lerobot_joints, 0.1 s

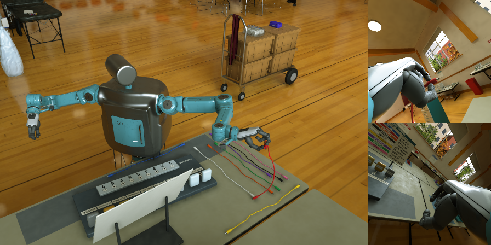R joints 13 70 22 124 82 -64 4, 472 -350 291, 33 16 -93, 84 39 37, 15, tips 17 26 106, 17 68 108, 6 43 74. L joints 44 102 -34 96 5 -86 100, 374 788 429, 15 84 -52, 12 -54 -83, 1, tips 18 -35 106, 19 -56 107, 6 -45 63. Torso joints 280. Base. Camera 1539 774 1244, -81 -25 -53, -30 96 0
{"right_j1.pos": 12.8, "right_j2.pos": 70.0, "right_j3.pos": 21.5, "right_j4.pos": 123.6, "right_j5.pos": 82.5, "right_j6.pos": -63.7, "right_j7.pos": 4.2, "right_grip.pos": 16, "right_thumb_x.pos": 17.1, "right_thumb_y.pos": 25.7, "right_thumb_z.pos": 106.3, "right_index_x.pos": 17.3, "right_index_y.pos": 68.3, "right_index_z.pos": 107.7, "right_middle_x.pos": 5.8, "right_middle_y.pos": 43.5, "right_middle_z.pos": 74.2, "left_j1.pos": 44.5, "left_j2.pos": 102.3, "left_j3.pos": -34.3, "left_j4.pos": 96.4, "left_j5.pos": 5.3, "left_j6.pos": -86.5, "left_j7.pos": 99.5, "left_grip.pos": 1, "left_thumb_x.pos": 17.6, "left_thumb_y.pos": -34.7, "left_thumb_z.pos": 106.2, "left_index_x.pos": 18.9, "left_index_y.pos": -55.9, "left_index_z.pos": 107.3, "left_middle_x.pos": 6.4, "left_middle_y.pos": -44.8, "left_middle_z.pos": 62.5, "t1.pos": 279.7, "forward.pos": 0.0, "left.pos": 0.0, "turn_left.pos": 0.0}

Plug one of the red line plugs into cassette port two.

{"right_j1.pos": 12.8, "right_j2.pos": 70.0, "right_j3.pos": 21.4, "right_j4.pos": 123.7, "right_j5.pos": 82.4, "right_j6.pos": -63.7, "right_j7.pos": 4.2, "right_grip.pos": 16, "right_thumb_x.pos": 17.1, "right_thumb_y.pos": 25.3, "right_thumb_z.pos": 106.3, "right_index_x.pos": 17.2, "right_index_y.pos": 68.4, "right_index_z.pos": 107.7, "right_middle_x.pos": 5.7, "right_middle_y.pos": 43.5, "right_middle_z.pos": 74.3, "left_j1.pos": 47.2, "left_j2.pos": 115.8, "left_j3.pos": -44.2, "left_j4.pos": 113.0, "left_j5.pos": 8.8, "left_j6.pos": -88.9, "left_j7.pos": 104.6, "left_grip.pos": 1, "left_thumb_x.pos": 19.8, "left_thumb_y.pos": -48.0, "left_thumb_z.pos": 99.4, "left_index_x.pos": 21.3, "left_index_y.pos": -43.2, "left_index_z.pos": 99.5, "left_middle_x.pos": 6.4, "left_middle_y.pos": -44.8, "left_middle_z.pos": 62.4, "t1.pos": 279.6, "forward.pos": 0.1, "left.pos": 0.1, "turn_left.pos": 0.0}
